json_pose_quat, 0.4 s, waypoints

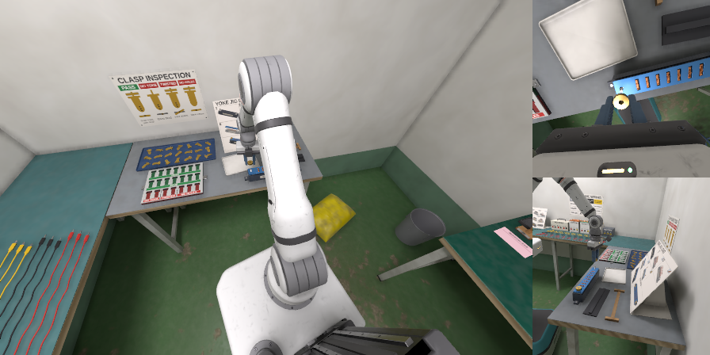R 592 -85 125, 0 0 -100, -38 -93 0, 27. Camera -7 117 766, 57 -28 -77, -44 -90 0
{"arm": {"position": [0.592, -0.085, 0.125], "rotation": [0.002, -0.981, 0.193, 0.002], "gripper": 0.027}}

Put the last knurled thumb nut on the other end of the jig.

{"arm": {"position": [0.591, -0.085, 0.094], "rotation": [0.002, -0.981, 0.194, 0.002], "gripper": 0.021}}
